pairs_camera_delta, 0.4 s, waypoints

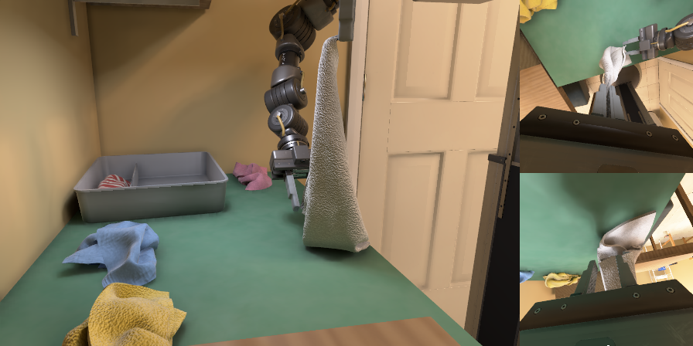R 93 61 752, 13 82 -55, 98 -4 17, 34. L 133 -217 583, -1 97 23, 34 -22 92, 3. Base. Camera 301, 0 -97 -24

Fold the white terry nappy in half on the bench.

R: position x=-8 y=+3 z=-3 rotation rx=+0.0 ry=-0.1 rz=+0.0 grip=-2 | L: position x=+0 y=+0 z=+0 rotation rx=+0.0 ry=-0.1 rz=+0.0 grip=-3 | base forward=+0 left=+0 turn_left=+0.0
